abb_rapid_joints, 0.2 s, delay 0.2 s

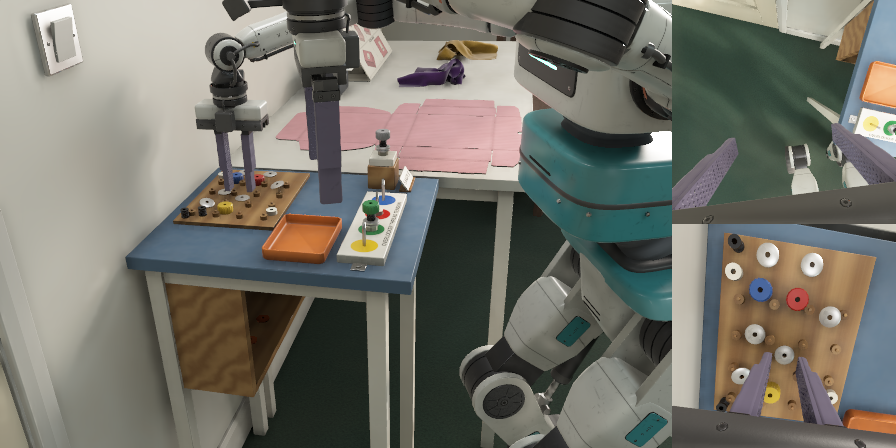R joints 96 33 -114 52 -72 77 -54, 608 -327 43, 0 0 -100, -94 34 0, 34. L joints 118 33 -98 87 -67 98 -126, 481 166 258, 0 0 -100, 0 -100 0, 128. Torso joints 280. Base. Camera 544 917 561, -9 -89 -45, -99 12 -4
T_ROB_R: MoveAbsJ [96.0,32.5,-114.3,52.1,-72.4,76.7,-53.8], vmax, fine, tool0;
T_ROB_R: g_MoveTo 33.7;
T_ROB_L: MoveAbsJ [117.6,33.1,-98.5,87.0,-67.3,98.0,-126.2], vmax, fine, tool0;
T_ROB_L: g_MoveTo 128.0;
Set_torso [279.8];
Set_base [0.0,0.0,0.0];

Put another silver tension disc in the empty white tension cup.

T_ROB_R: MoveAbsJ [94.4,32.2,-114.3,51.7,-72.8,75.2,-53.7], vmax, fine, tool0;
